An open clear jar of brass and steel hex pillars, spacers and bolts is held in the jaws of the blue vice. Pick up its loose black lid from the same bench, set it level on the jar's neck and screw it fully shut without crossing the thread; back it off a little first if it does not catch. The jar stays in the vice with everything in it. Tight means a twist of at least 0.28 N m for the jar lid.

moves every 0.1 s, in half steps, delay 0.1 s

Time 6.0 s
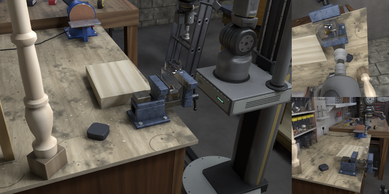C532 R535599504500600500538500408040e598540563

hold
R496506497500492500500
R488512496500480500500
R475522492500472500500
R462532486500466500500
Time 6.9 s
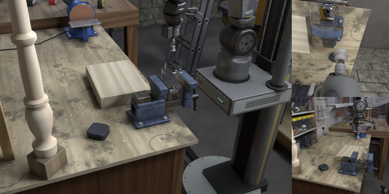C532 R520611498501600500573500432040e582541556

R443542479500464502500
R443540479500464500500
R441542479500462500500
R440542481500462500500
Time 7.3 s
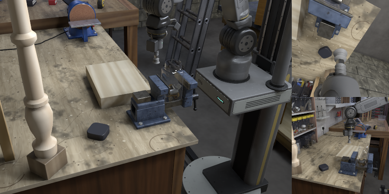C532 R506621493501600501591500459040e568546551

R442542481498462502500
R441542479498462502500
R441542477500462500500
R443544479500462500500
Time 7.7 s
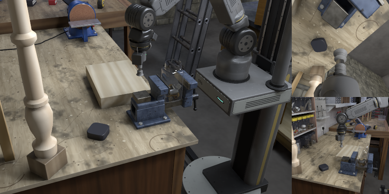C532 R494630489501600500599499484040e555554546

R443544479500464502500
R443544479500464502500
R443544479500462500500
R444546481500462500500
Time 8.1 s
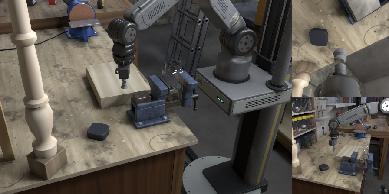C532 R479641484501600501599499517040e542565541

R446548482500462502500
R446548480498462502500
R448550480498464500500
R450554482500464500500
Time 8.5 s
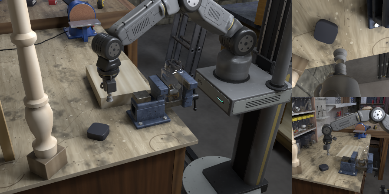C532 R469650480501600500591499541040e532580536

R458554485500462502500
R468552487500462502500
R477544492500464502500
R488534496500470502500
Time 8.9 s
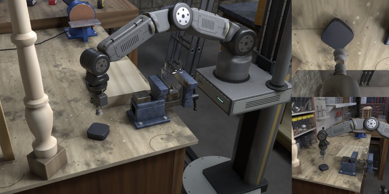C532 R461662477500600500575500566040e527593532

R496520499500480500500
R498508500
hold
hold
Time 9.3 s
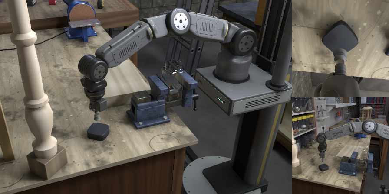C532 R461665477500600500569500572040e526596532

R500518498
R498538498500500500460
R498546498
R500540498
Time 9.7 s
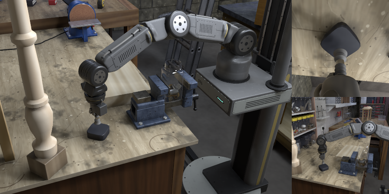C532 R460671477500600500569500572040e525599531

R500532500
R500520500
R500510500
hold
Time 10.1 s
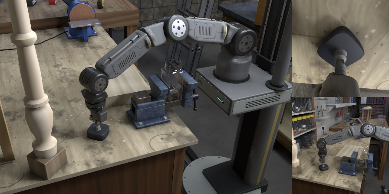C532 R460675477500600500569500572000e524601530

hold
R502496500
R502480500500498500500
R508452503500494500500
R515430506500490500500
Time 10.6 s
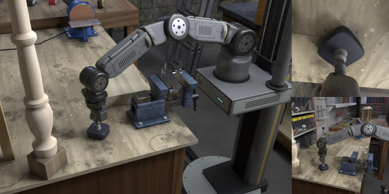C532 R461672477500600500568500573000e525597531

R527416510500482500500
R539408512500476500500
R548408518500474498500
R555412521500474498500
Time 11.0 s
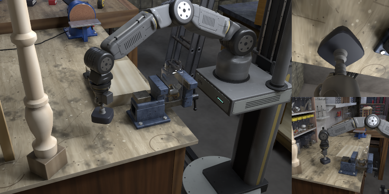C532 R468653479499600500557500582000e531580538

R563418522500474498500
R569422523500474498500
R573426527500476500500
R575430528500476500500
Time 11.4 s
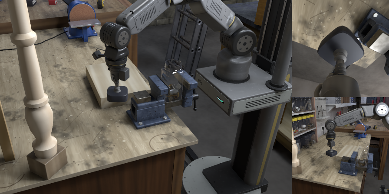C532 R482635484500600500539500592000e542562547

R577434528500474498500
R579436528500474498500
R579440528500474498500
R575444526500476498500
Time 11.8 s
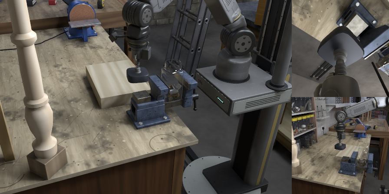C532 R500620491500600499520501598000e558549555

R560456519500480498500
R541470512500486500500
R519486507500492500500
hold
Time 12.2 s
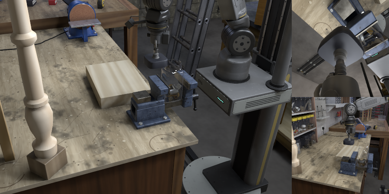C532 R511612495499600500507500600000e569544558

R500500500
hold
R502500500
R510502514500494500500
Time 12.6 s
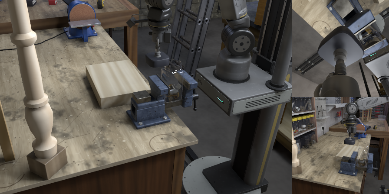C532 R512612495500600500506500600000e569544558

R522504530500486500500
R539506549500478500500
R551512563500474500500
R552518567502472500500
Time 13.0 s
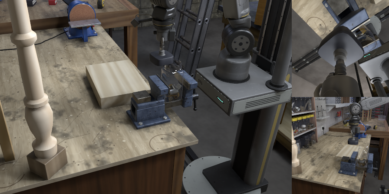C532 R518613503500600499493501600000e583541561

R546522558502470498500
R531524537500476498500
R515524519500484500500
R503522507500490500500
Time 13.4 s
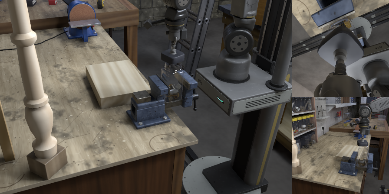C532 R527619514500600500473500596000e595540560

R500520502
R500518500
R500516500
hold
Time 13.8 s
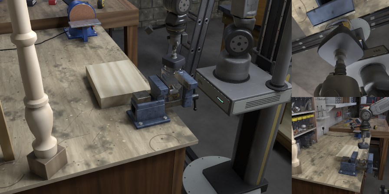C532 R527623514500600500471500596000e593540560

hold
hold
R500502498
R500506500
